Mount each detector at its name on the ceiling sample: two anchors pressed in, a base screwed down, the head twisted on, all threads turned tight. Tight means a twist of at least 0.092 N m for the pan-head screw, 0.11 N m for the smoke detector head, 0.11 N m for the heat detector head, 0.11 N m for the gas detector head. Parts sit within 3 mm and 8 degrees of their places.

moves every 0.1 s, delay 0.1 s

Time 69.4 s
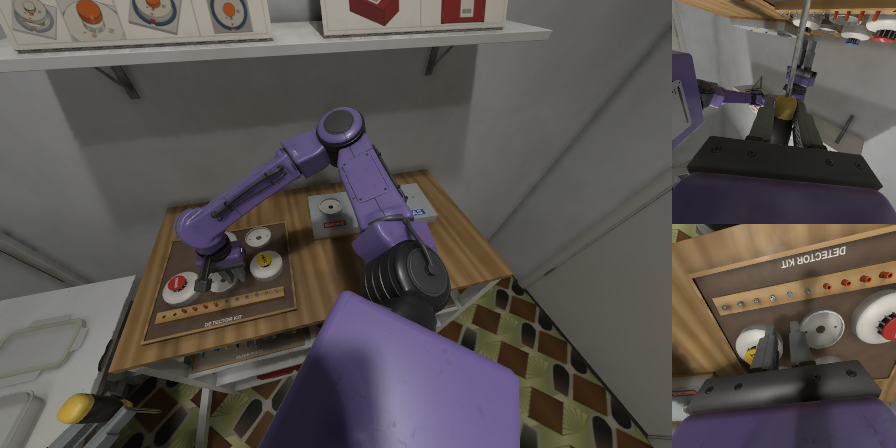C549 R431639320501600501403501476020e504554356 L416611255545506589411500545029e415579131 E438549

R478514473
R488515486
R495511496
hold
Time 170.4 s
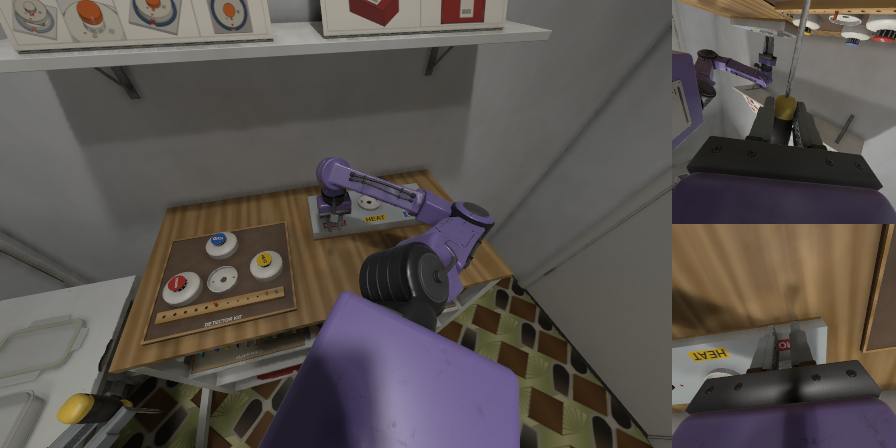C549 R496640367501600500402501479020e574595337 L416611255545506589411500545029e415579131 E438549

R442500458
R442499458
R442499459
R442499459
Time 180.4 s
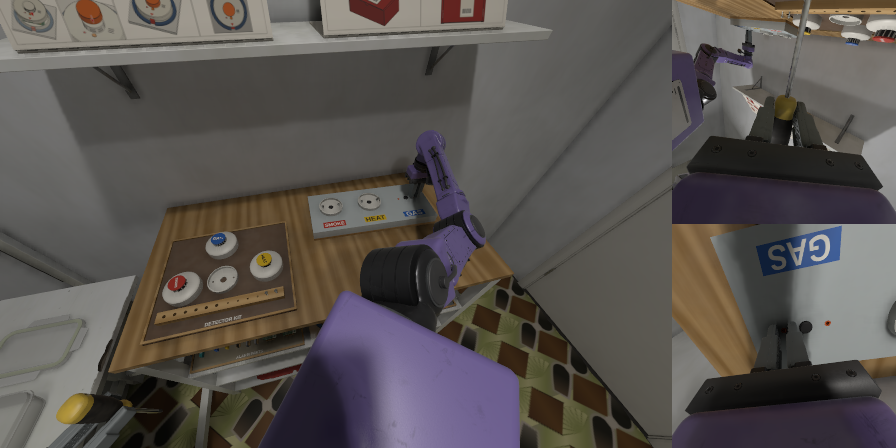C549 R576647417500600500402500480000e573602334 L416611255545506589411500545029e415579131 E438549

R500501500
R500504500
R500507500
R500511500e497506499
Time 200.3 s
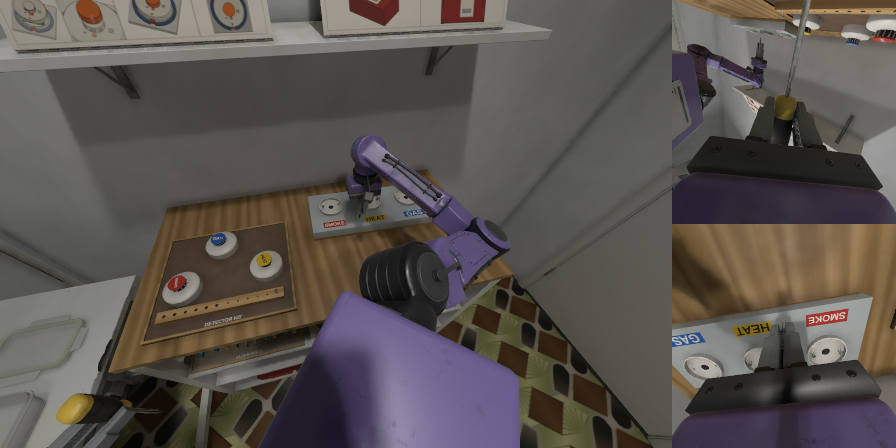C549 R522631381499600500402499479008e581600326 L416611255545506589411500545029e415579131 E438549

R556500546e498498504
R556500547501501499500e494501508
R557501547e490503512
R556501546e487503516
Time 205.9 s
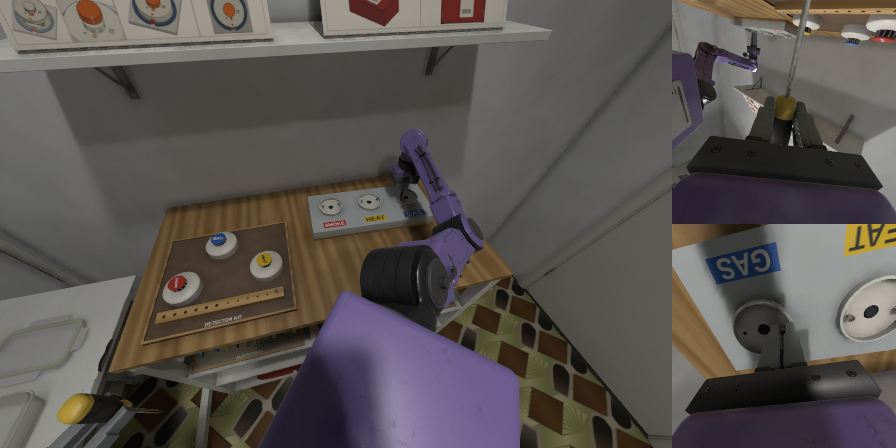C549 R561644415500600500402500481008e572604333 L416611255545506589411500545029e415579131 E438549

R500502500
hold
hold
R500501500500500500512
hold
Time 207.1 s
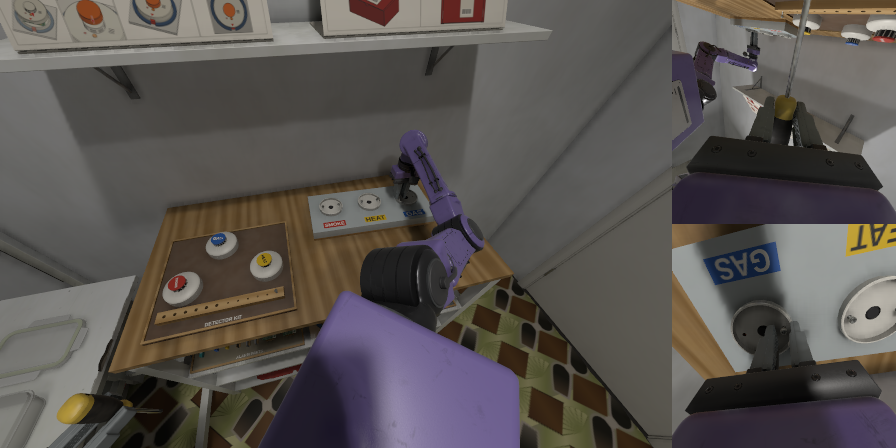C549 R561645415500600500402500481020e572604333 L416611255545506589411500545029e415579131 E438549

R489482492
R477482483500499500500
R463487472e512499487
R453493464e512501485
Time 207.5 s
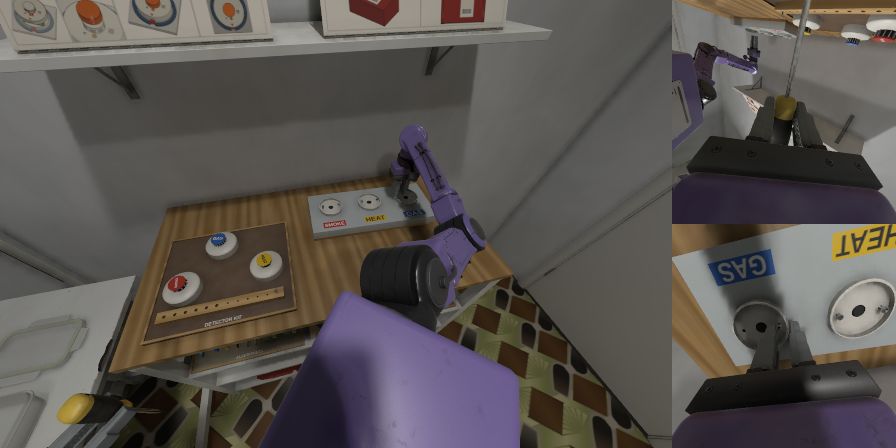C549 R558640413500600500402500481020e574603332 L416611255545506589411500545029e415579130 E438549

R448498459e512501484
R445500458e510499487
R445500458e509496491
R445501457499499501500e506494496
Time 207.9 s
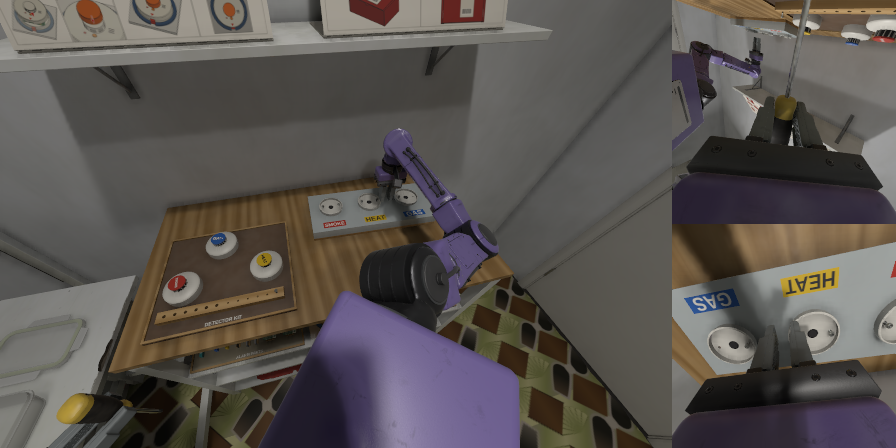C549 R542638401501600501402501480020e578603327 L416611255545506589411500545029e415579131 E438549

R445500457e505493499
R445501456e502492503
R445500456e499491508
R446501456e497489512
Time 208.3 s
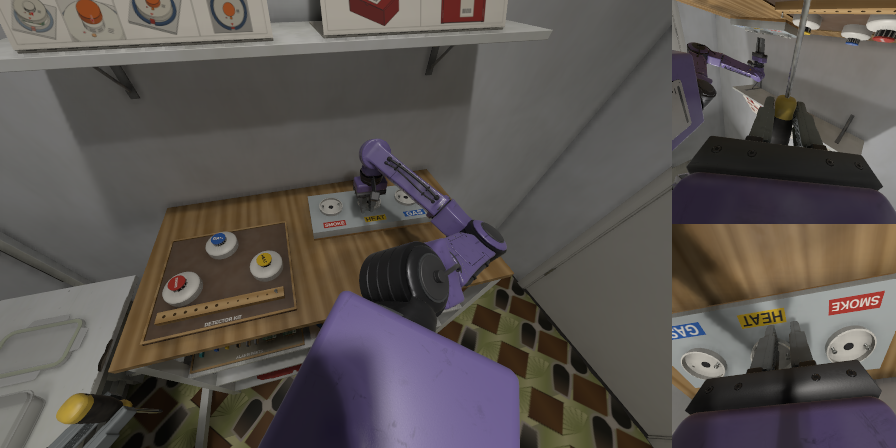C549 R524637386500600501402501479020e580601326 L416611255545506589411500545029e415579131 E438549

R447500456499499500500e494488516
R447500455e491487520
R448500454e487485524
R448500453e484483528
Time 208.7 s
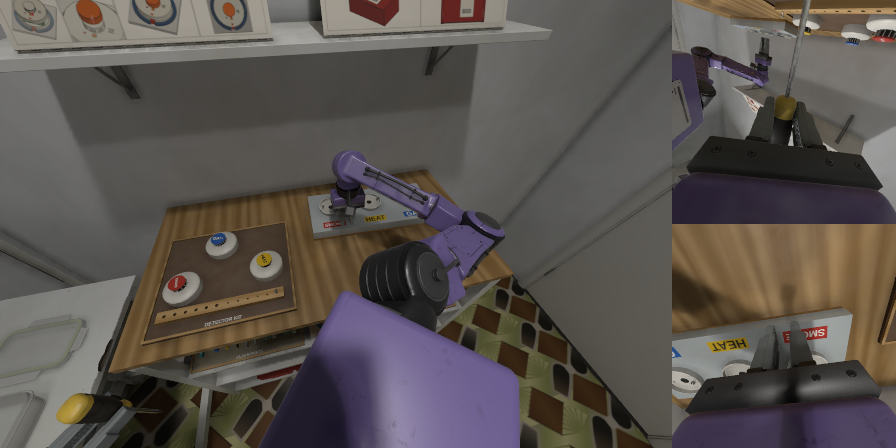C549 R506638372501600501402501478020e578598331 L416611255545506589411500545029e415579131 E438549

R449500452e480480531
R450500451499499501500
R451500450
R452500450
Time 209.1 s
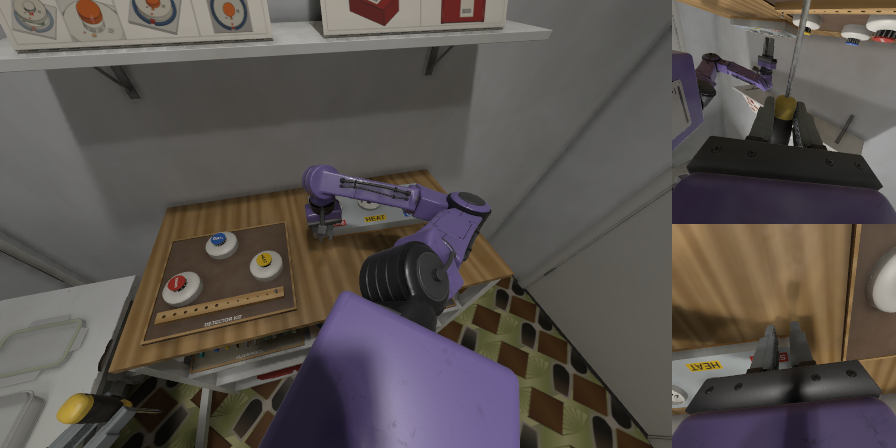C549 R489638356501600500402501478020e571591341 L416611255545506589411500545029e415579131 E438549

R453500449
R454500449500499501500
R454500448
R456502449
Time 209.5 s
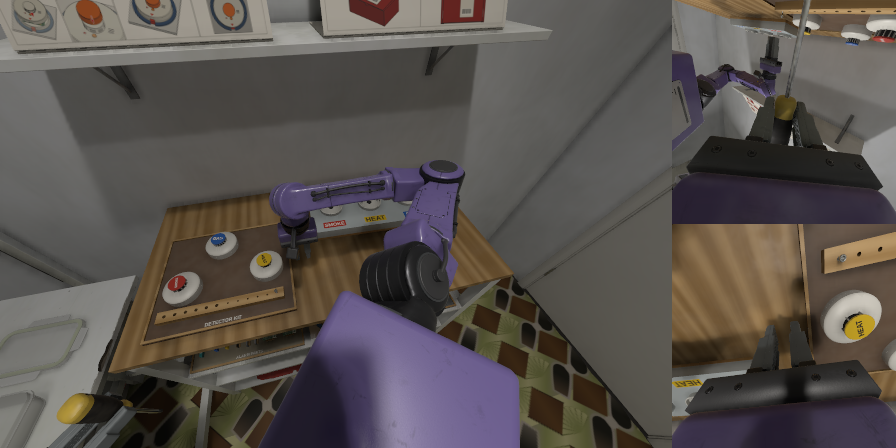C549 R474638339501600500403501477020e556577354 L416611255545506589411500545029e415579131 E438549

R460506453
R466511460
R477515473
R488517485
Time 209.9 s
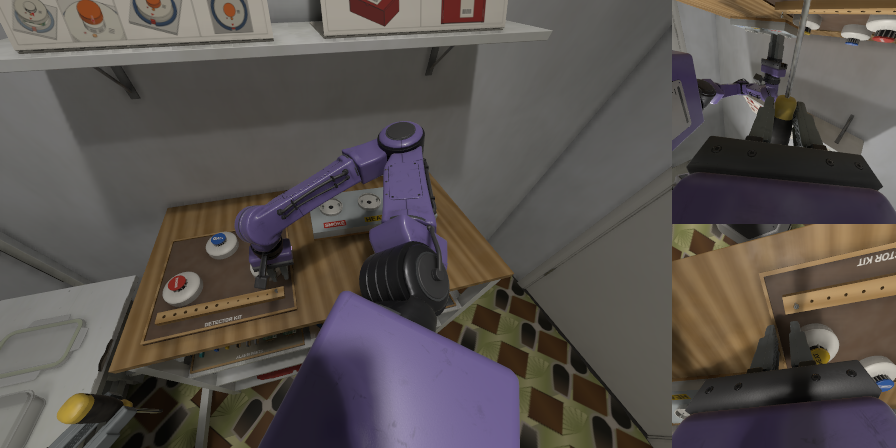C549 R461639323501600501403501477020e532561360 L416611255545506589411500545029e415579131 E438549

R495513495
R499507499
hold
hold
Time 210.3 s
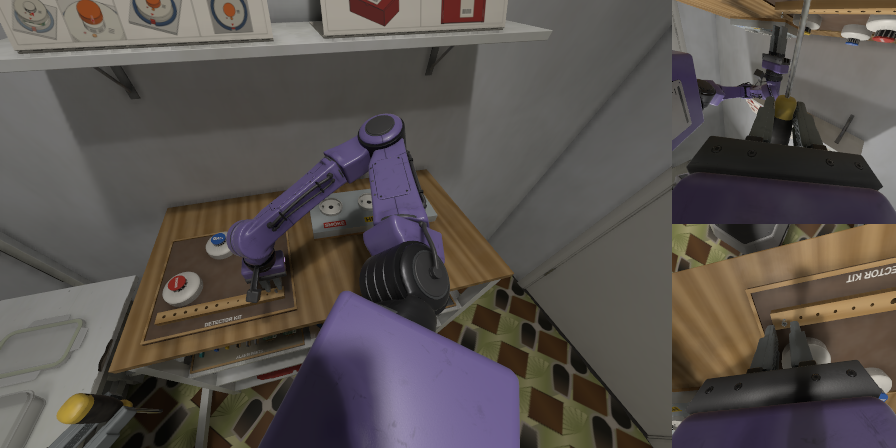C549 R457644319500600500403500477020e524559360 L416611255545506589411500545029e415579131 E438549

hold
R500507500
R500513500
R500517500
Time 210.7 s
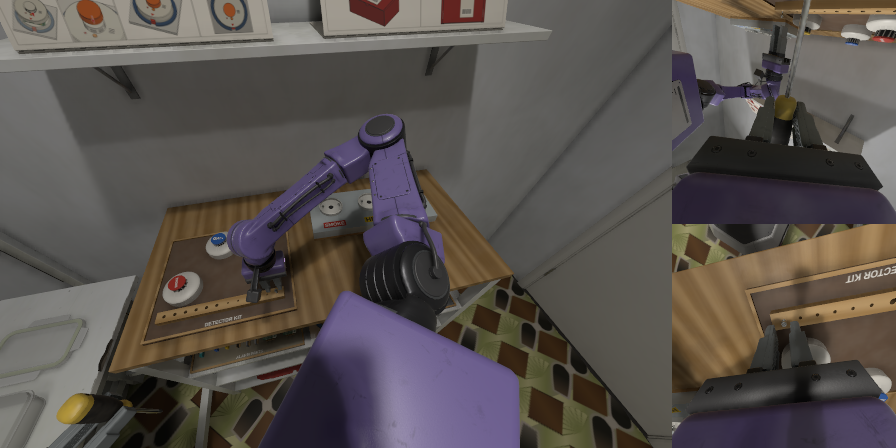C549 R457644319500600500403500477020e525559360 L416611255545506589411500545029e415579131 E438549

R500514499
R500510499
R500506500
hold
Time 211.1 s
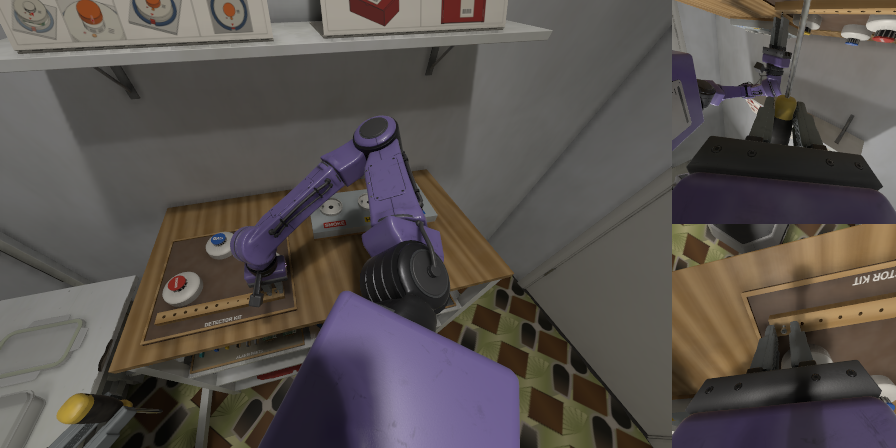C549 R458649319500600500403500476020e522560360 L416611255545506589411500545029e415579131 E438549

hold
hold
R500500500500500500480
hold
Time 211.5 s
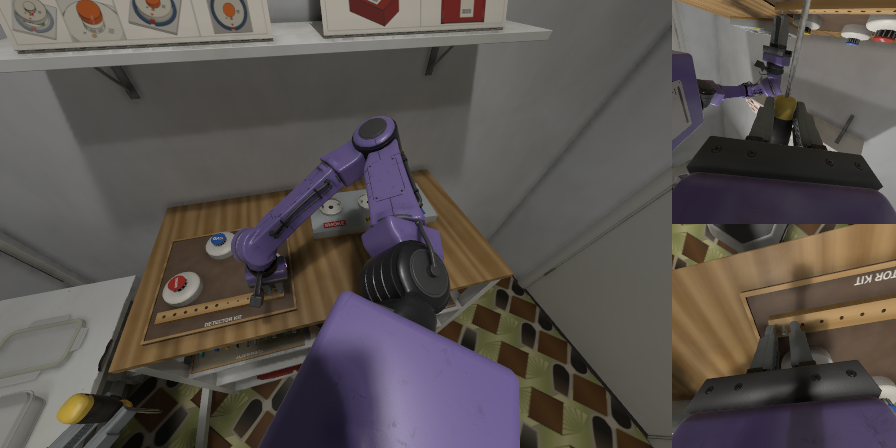C549 R457650319500600500403500477020e522560360 L416611255545506589411500545029e415579131 E438549

hold
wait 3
R500482500e509499500
R502465501
R508450509
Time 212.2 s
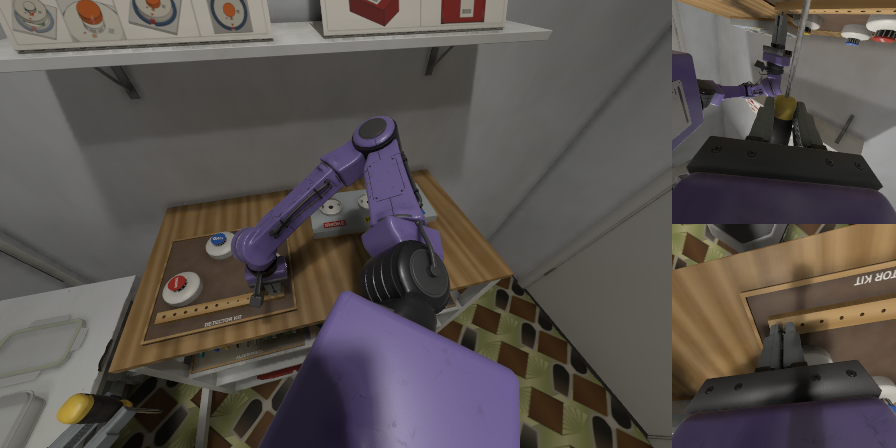C549 R457649319500600500403500476008e522560360 L416611255545506589411500545029e415579131 E438549

R517449519
R529461533
R538476543
R544491550
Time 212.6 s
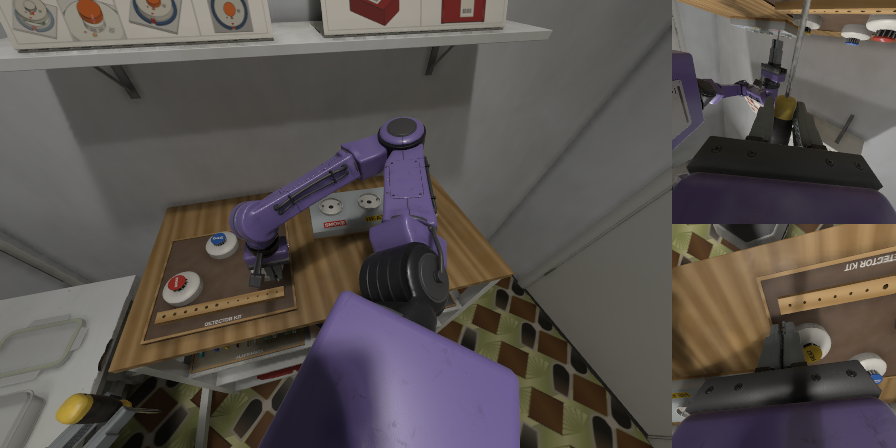C549 R462633325499600500403499477008e537561360 L416611255545506589411500545029e415579131 E438549

R547498552e565565472
R548501552501501499500
R549501551
R550501550
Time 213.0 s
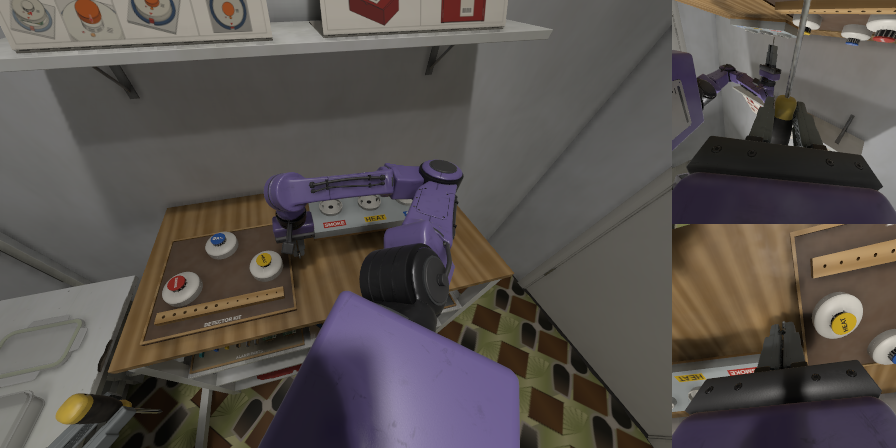C549 R476630341499600499403498477008e560582351 L416611255545506589411500545028e415579130 E438549

R552501549
R553501549e527528464
R554501548e521524467
R555500546500501499500e516520471
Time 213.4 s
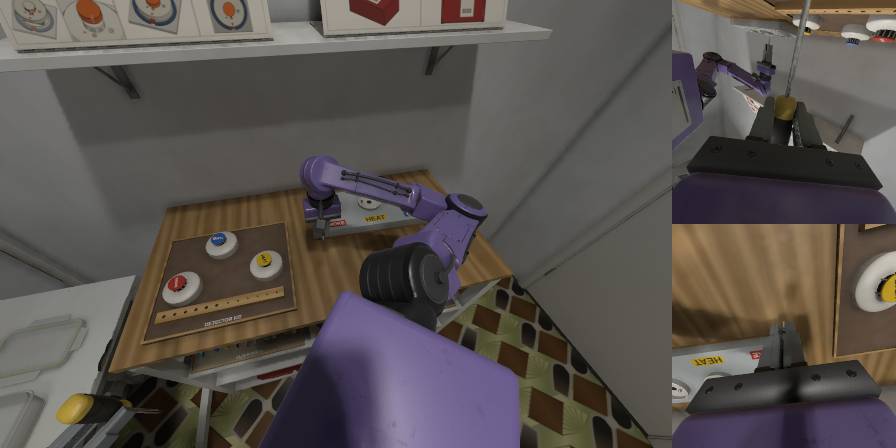C549 R492631358499600500403499477008e572595339 L416611255545506589411500545028e415579131 E438549

R555500544
R557500543e513506479
R557501543e513498483
R558501542501501499500e512495486
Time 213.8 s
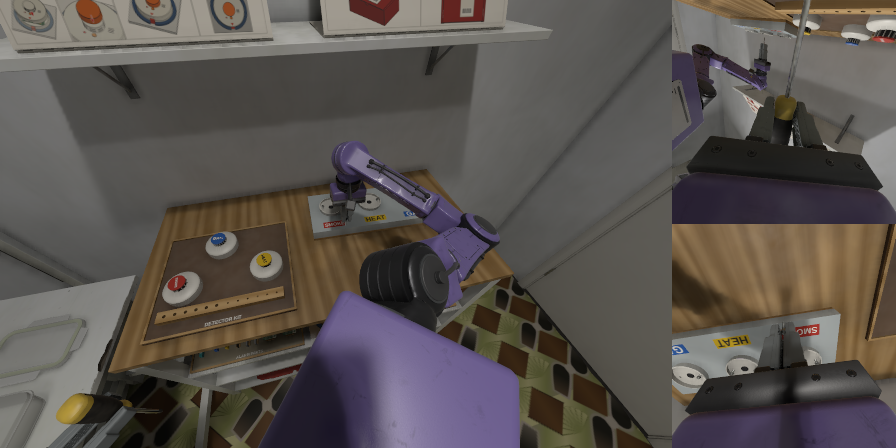C549 R510630373499600499402499478008e578601329 L416611255545506589411500545028e415579131 E438549

R559501541e510493490
R560500540e508493493
R560500540e503498497
R560500539e499502500
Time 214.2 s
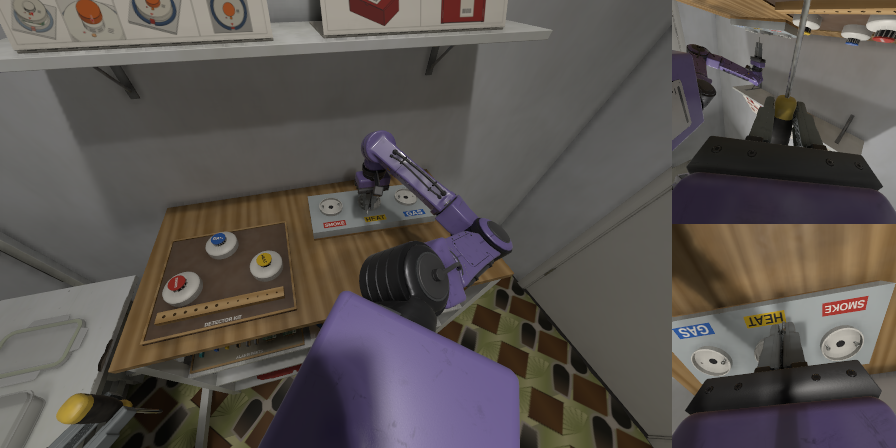C549 R529631387499600500402499479008e581599325 L416611255545506589411500545028e415579131 E438549

R560500538500501499500e497501504
R560500538e497496507
R561500538
R561500538
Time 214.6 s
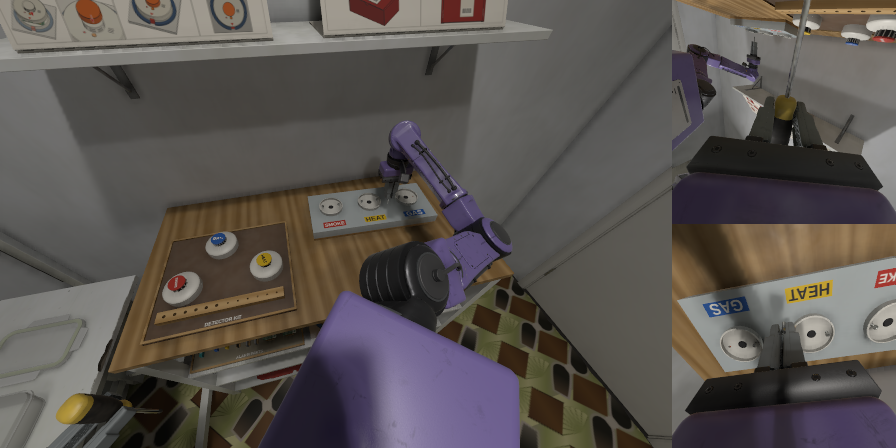C549 R548631400499600499402499480008e581599326 L416611255545506589411500545028e415579131 E438549

R560501537501501499500
R554504534e484499520
R546508529e484500519
R530513519
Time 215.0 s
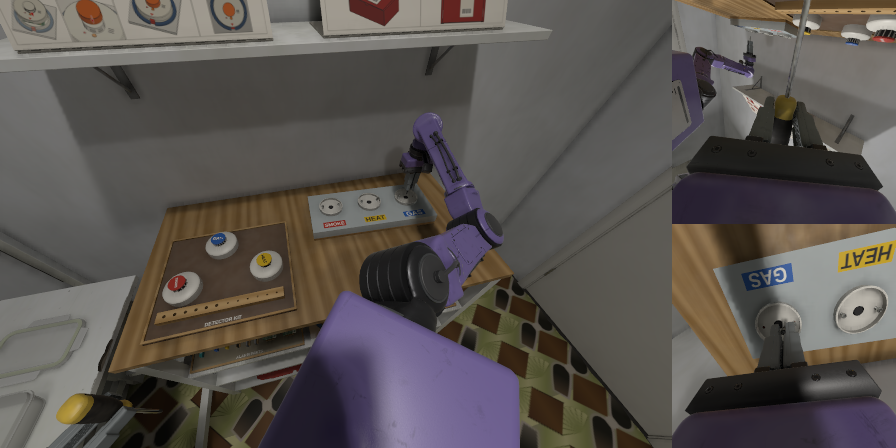C549 R568631412499600499402499480008e577597332 L416611255545506589411500545028e415579131 E438549

R516516510
R505512503
hold
hold
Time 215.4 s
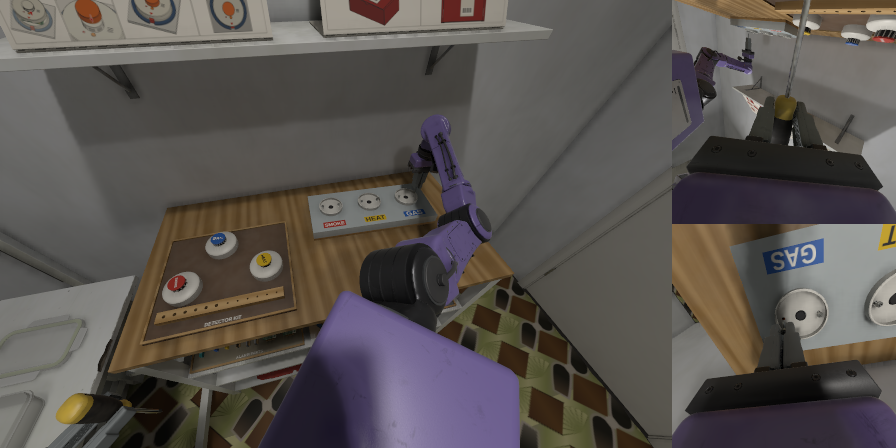C549 R575636417500600500402500481008e574598335 L416611255545506589411500545028e415579130 E438549

R500500500
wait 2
R500506501
R499511501
R499514501
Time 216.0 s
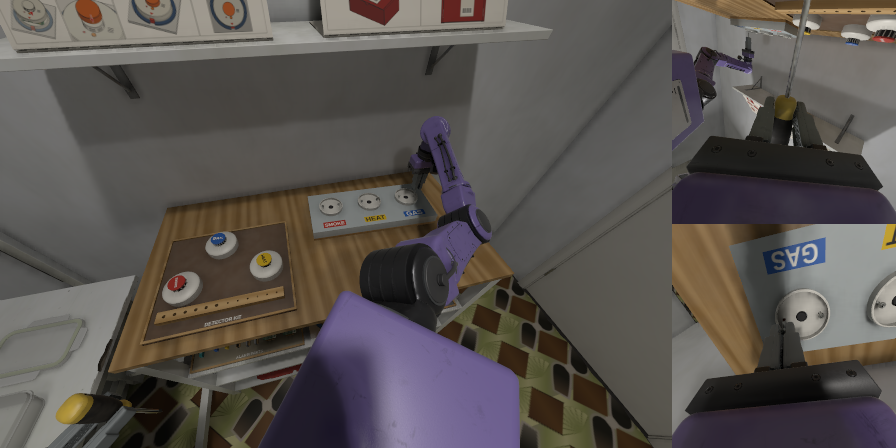C549 R575636417500600500402500481008e574598335 L416611255545506589411500545028e415579130 E438549

R500511501
R500507500
R500503500
hold
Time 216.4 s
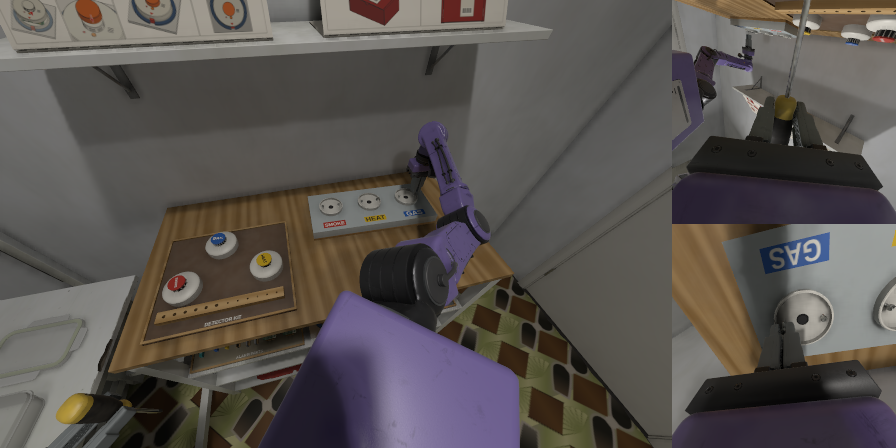C549 R575640418500600500402500481008e574599335 L416611255545506589411500545028e415579130 E438549

hold
R500502500
R500504500
hold
hold
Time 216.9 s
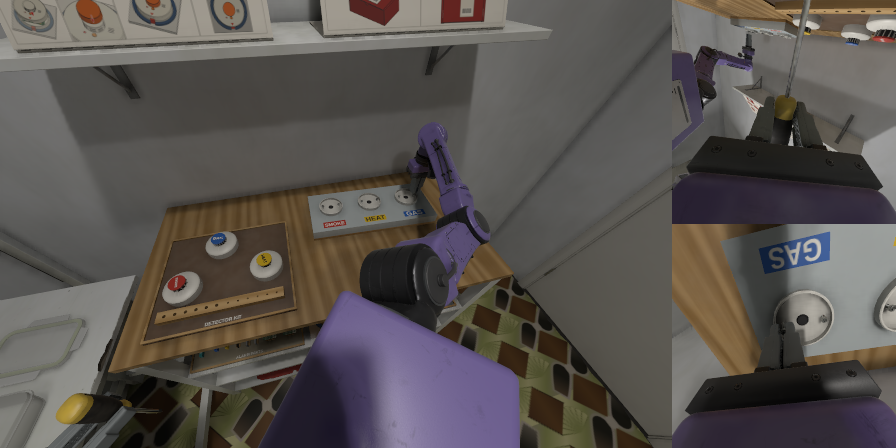C549 R575641418500600500402500481008e574599335 L416611255545506589411500545028e415579131 E438549

hold
R500501500
R501499500
R501498500
R501499499e498503500
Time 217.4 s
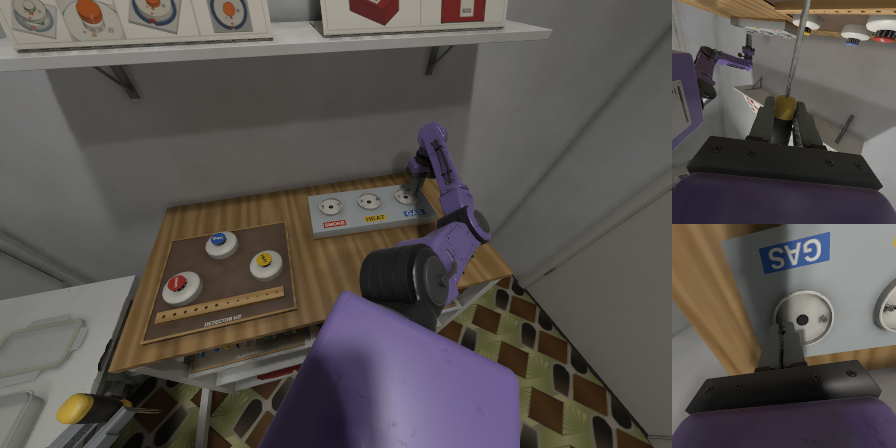C549 R575641418500600500402500481008e574599335 L416611255545506589411500545028e415579131 E438549

R501501499
R500504499
R500505500
hold
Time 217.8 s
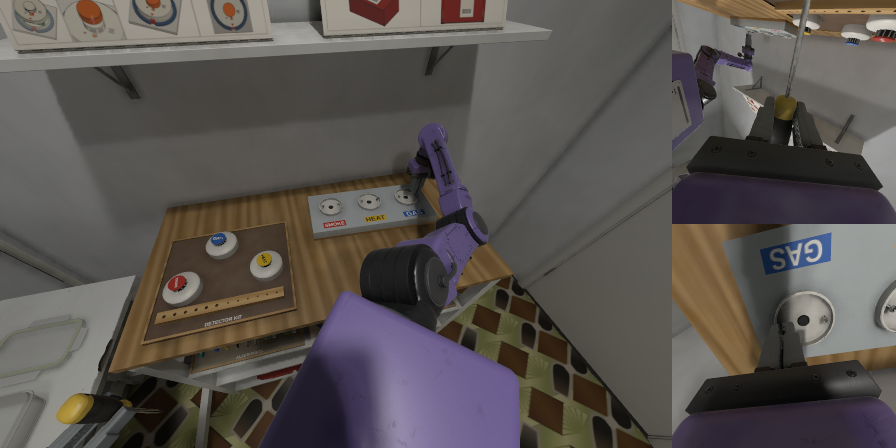C549 R575641418500600500402500481008e574600335 L416611255545506589411500545028e415579131 E438549

hold
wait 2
R500504500
R500508500
R501510500
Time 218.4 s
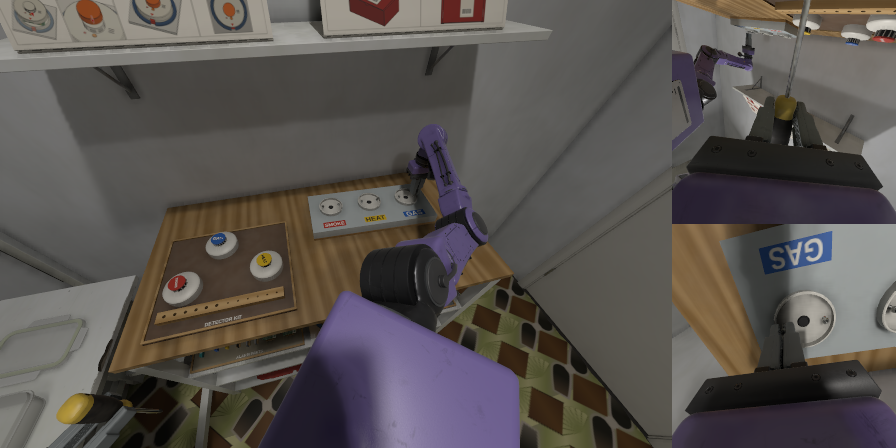C549 R575642418500600500402500481008e573600335 L416611255545506589411500545028e415579131 E438549

R500508500
hold
hold
R500501500
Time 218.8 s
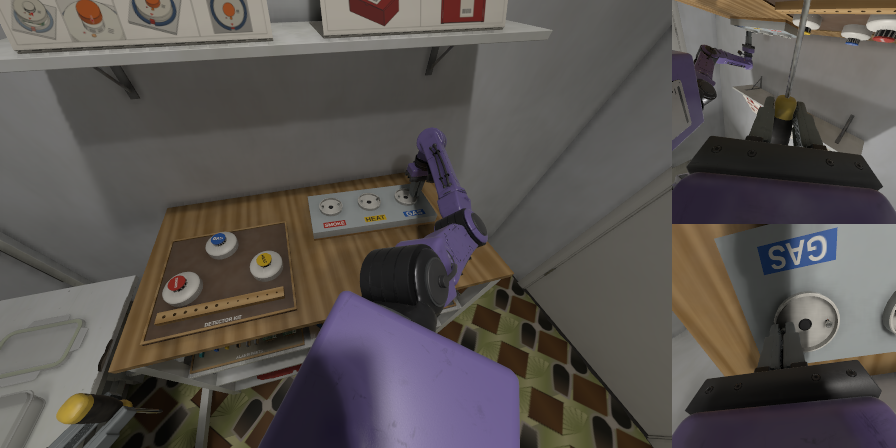C549 R575645418500600500402500481008e573601334 L416611255545506589411500545028e415579131 E438549

hold
hold
R500501500500500500512
hold
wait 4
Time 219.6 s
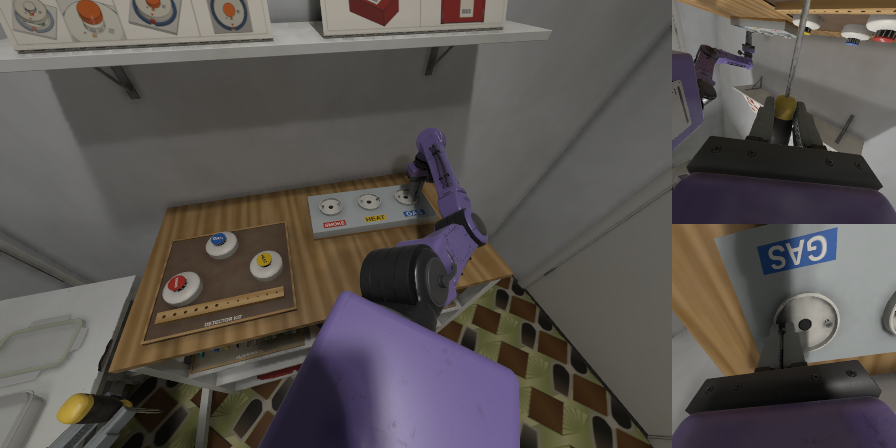C549 R575645418500600500402500480008e573601335 L416611255545506589411500545028e415579131 E438549

hold
R500499500
R500496500
R500491500
R500483500
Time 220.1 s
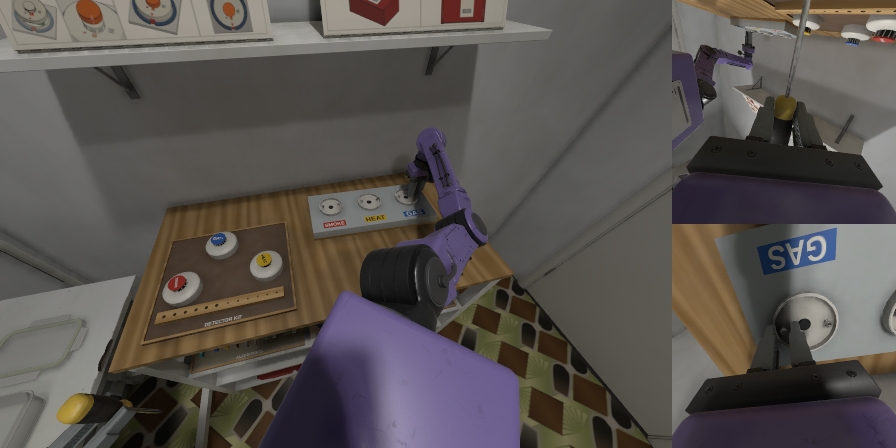C549 R575645418500600500402500481020e573601334 L416611255545506589411500545028e415579131 E438549

R500470499500498500500e501492503
R498460497500497500530e503489503
R485462488500495500500e507494495
R470473477500494500500e513499486
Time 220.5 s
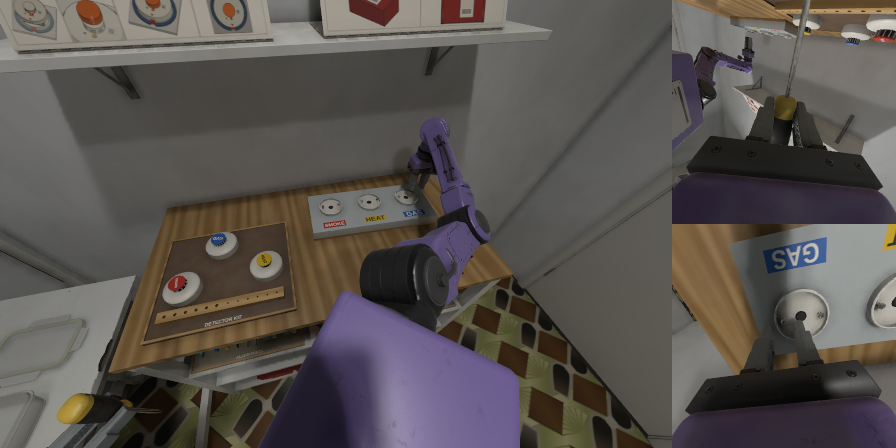C549 R575635417500600500402500479046e574598335 L416611255545506589411500545028e415579131 E438549

R456486466500493500500e517504477
R448495460499493500500e517504476
R443499458499493501500e516502477
R442501457499493501500e513500481
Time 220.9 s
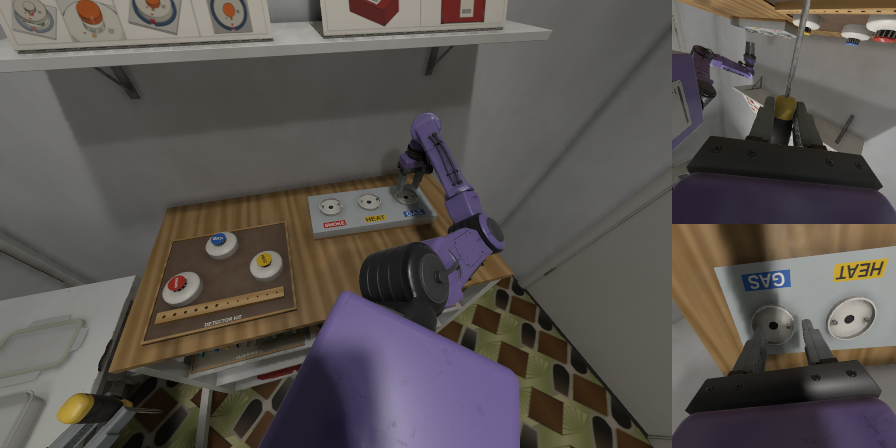C549 R561629407501600501404501471050e579599329 L416611255545506589411500545028e415579131 E438549

R441501458499493501500e511497485
R441501458499492501500e508495490
R440501458499492501500e505494495
R440501458499492501500e503493500
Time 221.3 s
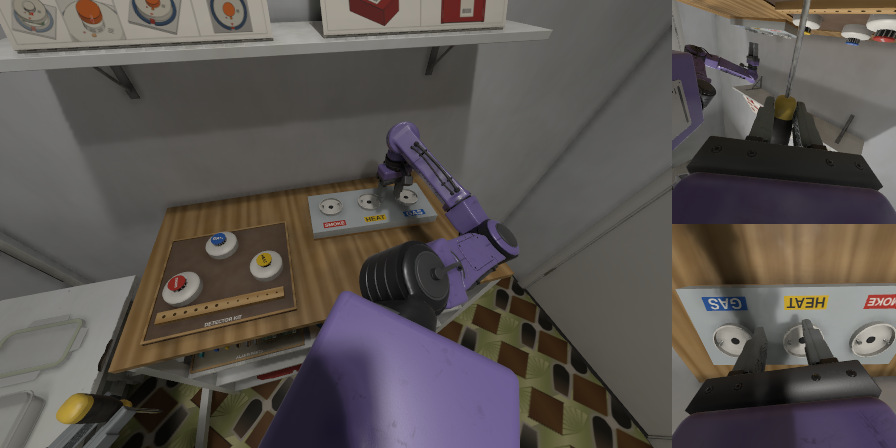C549 R542629393500600501407501463050e583598323 L416611255545506589411500545028e415579131 E438549

R440501458499493501500e500492505
R440501458499493501500e497491511
R441500458499493500500e494490516
R441500458499493500500e492489520
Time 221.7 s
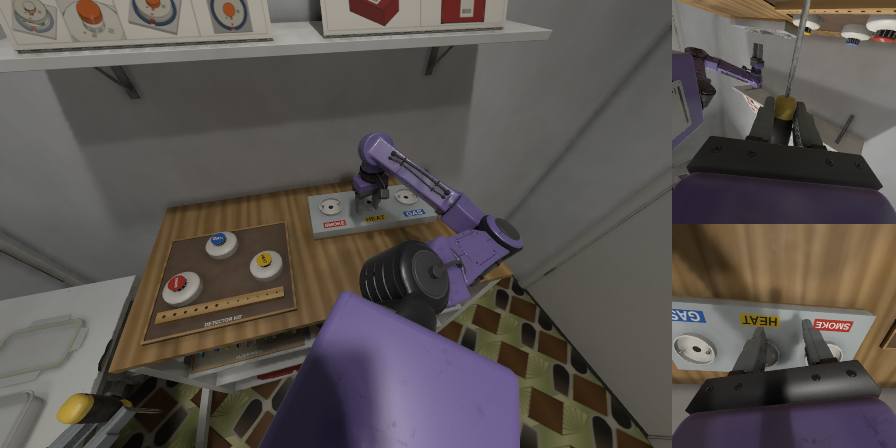C549 R522629379500600501411501455050e583596324 L416611255545506589411500545028e415579131 E438549

R441500458499493501500e486488525
R441501457499493501500e484487528
R442501456499493501500
R443501455499493501500
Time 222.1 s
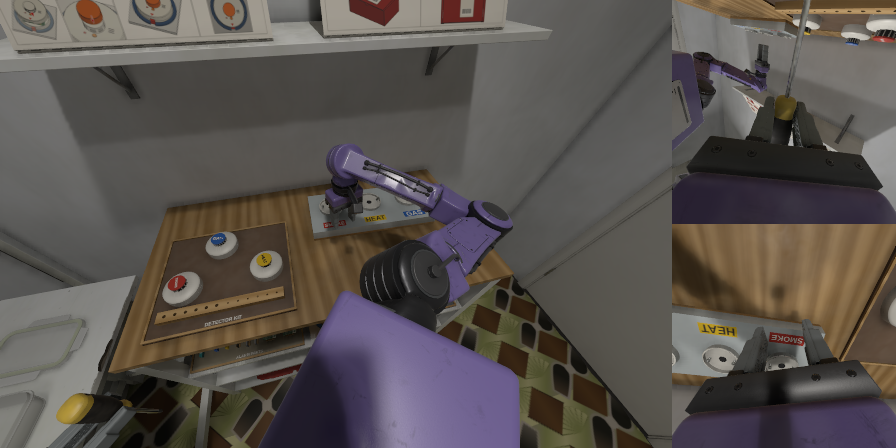C549 R503629365501600501414501448050e580592332 L416611255545506589411500545028e415579131 E438549

R444500454499492501500
R446499453499492501500
R447496451500493501500
R449493450500493501500
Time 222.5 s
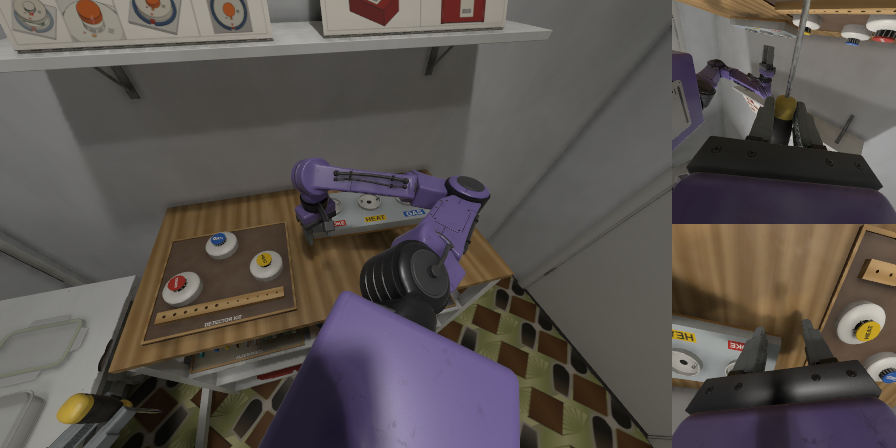C549 R485629350501600500419501441050e570584344 L416611255545506589411500545028e415579131 E438549

R451488449500493501500
R453483448499493501500
R455478448499493501500
R457474448499493501500
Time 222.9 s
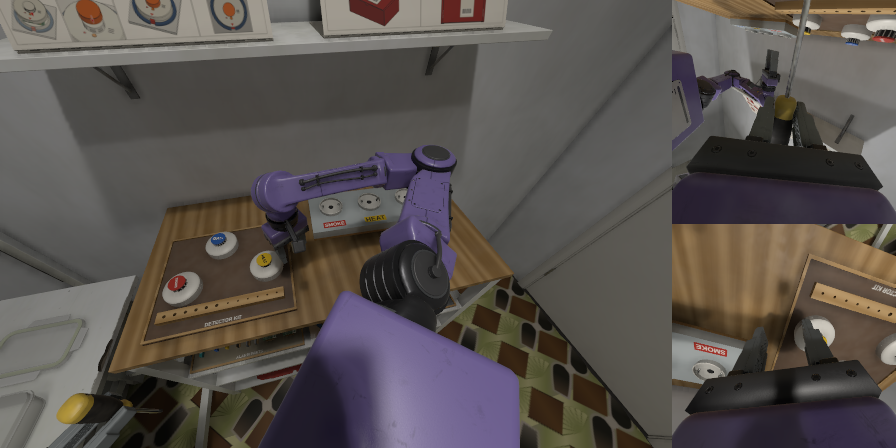C549 R469625333500600501424501435050e552573356 L416611255545506589411500545028e415579131 E438549

R459470448499493501500
R461467448499492500500
R463464449499493500500
R465462449499493501500
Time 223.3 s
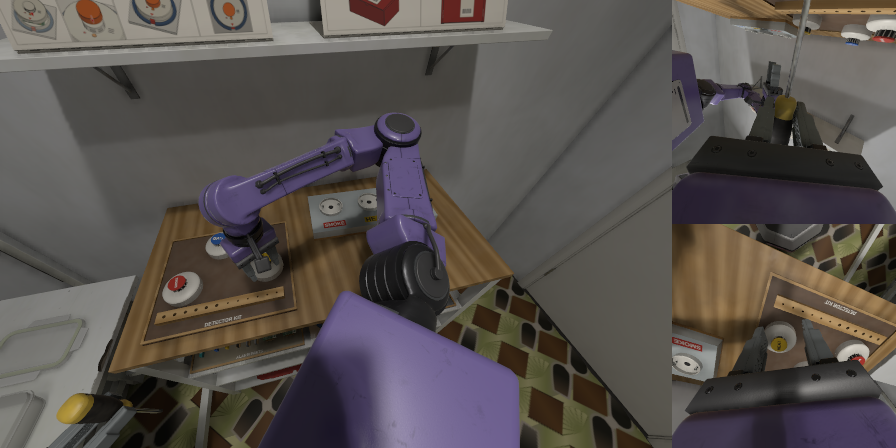C549 R456615316501600501430501428050e530558360 L416611255545506589411500545028e415579131 E438549

R467460449499493501500e447461482
R468459449499493501500e449464477
R468459450500492501500e451466473
R468459450500493501500e454467469
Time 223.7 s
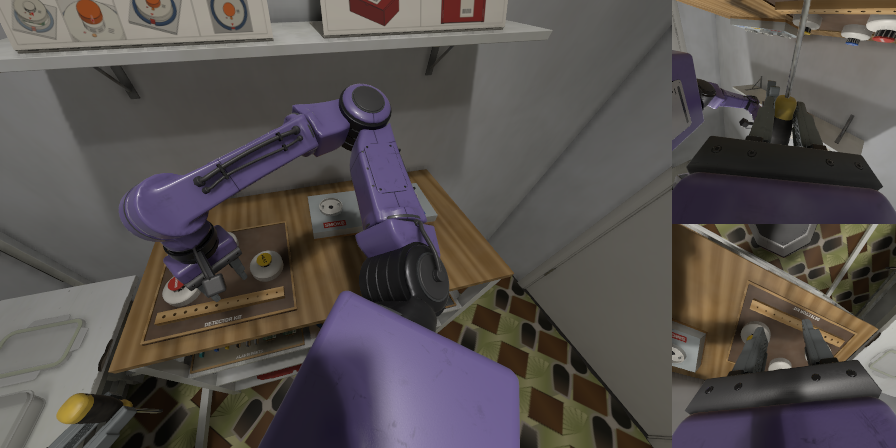C549 R445602299501600500436501423050e511544354 L416611255545506589411500545028e415579131 E438549

R467459449499493501500e456469465
R467461448499493500500e457473462
R466465447499493500500e457477458
R465470445499493500500e457481455
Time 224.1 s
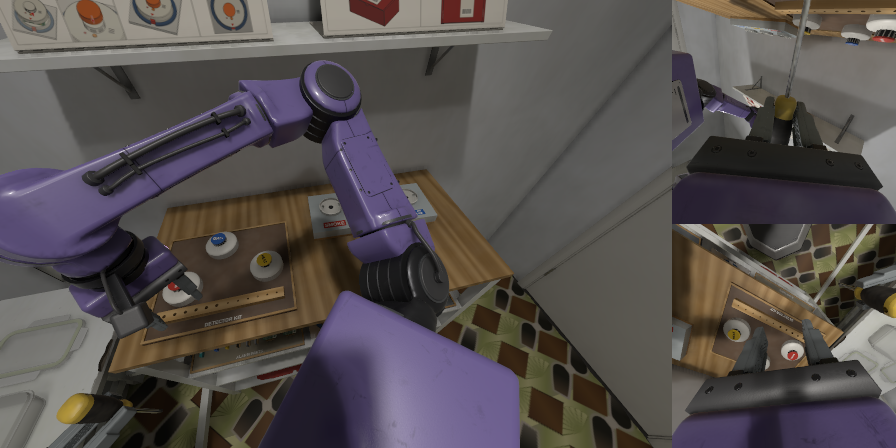C549 R435589282501600501443501418050e496533343 L416611255545506589411500545028e415579131 E438549

R463479443499493501500e457487452
R462488443500493501500e457494451
R463500447500493501500e459502453
R467507454500494501500e465507459
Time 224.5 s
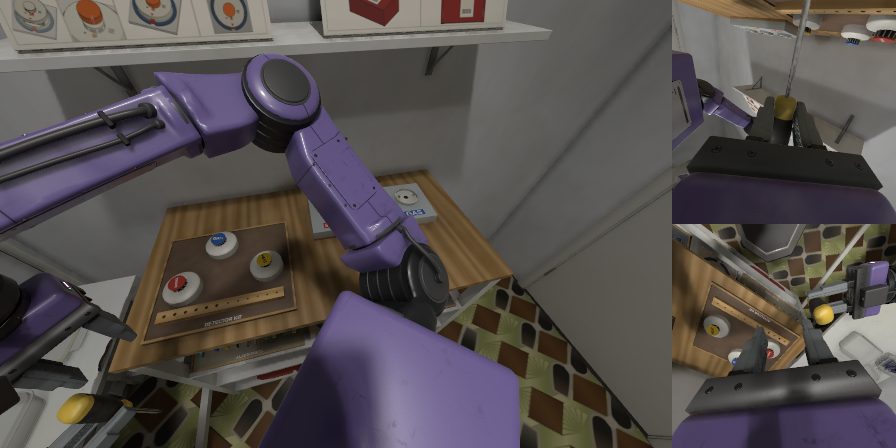C549 R423582264501600501450501414050e481528327 L416611255545506589411500545028e415579131 E438549

R476514468499495501500
R486516482
R494512493
hold
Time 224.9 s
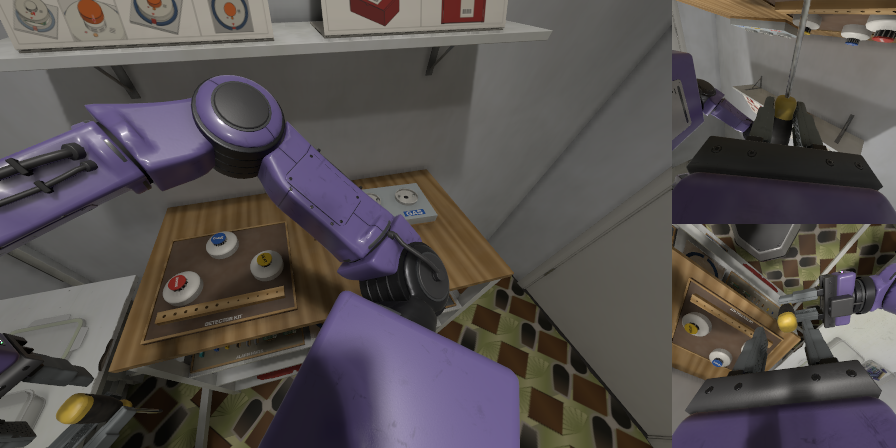C549 R416586253501600500454501411050e472530316 L416611255545506589411500545028e415579131 E438549

hold
hold
hold
R500514500
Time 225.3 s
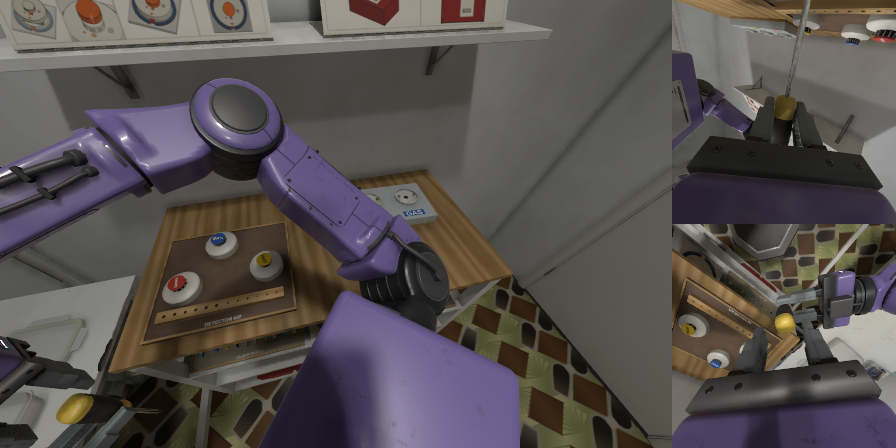C549 R415587253500600500454500411050e471531315 L416611255545506589411500545028e415579131 E438549

R500528501
R500540501e491517506
R500541500e490519506
R500536500e491517505
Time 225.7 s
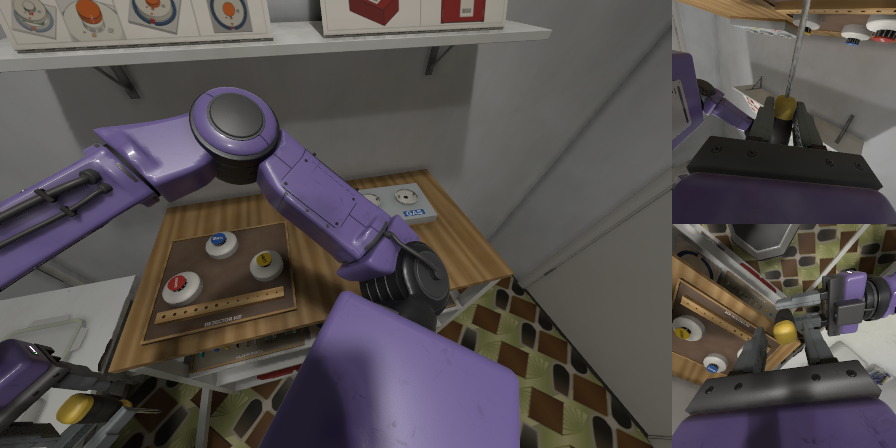C549 R415596253500600500454500411050e470534316 L416611255545506589411500545028e415579131 E438549

R500528500e494513504
R500517500
hold
hold
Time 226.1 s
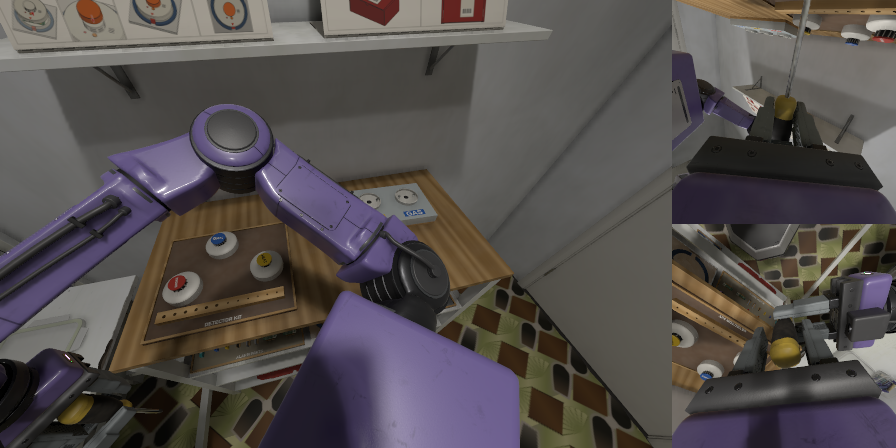C549 R415605253500600500454500411050e467539318 L416611255545506589411500545028e415579131 E438549

R501500500500500500460
R500500500500500500460
R500499500500500500460
R500500501500500500490
